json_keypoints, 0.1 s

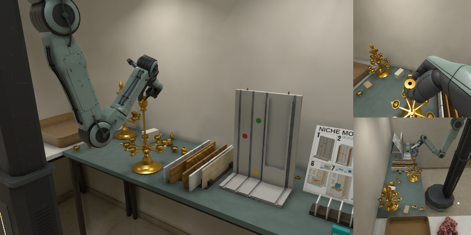R 549 111 1186, -1 58 -81, 100 1 -1, 9, tips 21 36 149, 21 76 150, 9 54 76, -13 51 68. Base. Camera -415 -843 1484, 75 59 -29, 61 -79 -3
{"arm": {"points": [550.3, 40.8, 1283.2, 534.0, 110.7, 1185.9, 563.4, 111.1, 1185.8], "thumb": [20.6, 36.4, 148.9], "index": [20.7, 76.0, 150.0], "middle": [8.6, 53.8, 76.2], "ring": [-13.3, 51.3, 67.8]}, "base": [0.0, 0.0, 0.000]}

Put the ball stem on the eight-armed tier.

{"arm": {"points": [549.8, 40.8, 1267.5, 538.2, 110.8, 1170.2, 558.2, 111.1, 1170.1], "thumb": [22.4, 51.7, 144.8], "index": [22.7, 61.1, 146.1], "middle": [8.6, 53.9, 76.2], "ring": [-13.3, 51.6, 68.4]}, "base": [0.2, 0.0, 0.000]}
